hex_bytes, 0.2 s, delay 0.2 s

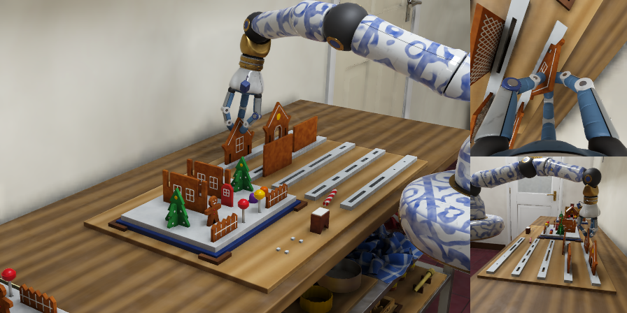R 14 510 1624, -19 98 -10, -80 -10 59, 13, tips 0 -14 147, 12 7 147, -13 8 147. Camera 1397, 0 34 94, 100 -1 0

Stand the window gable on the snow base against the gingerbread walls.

81880E771800800800FDD8008747B777D7B279A8787B4798
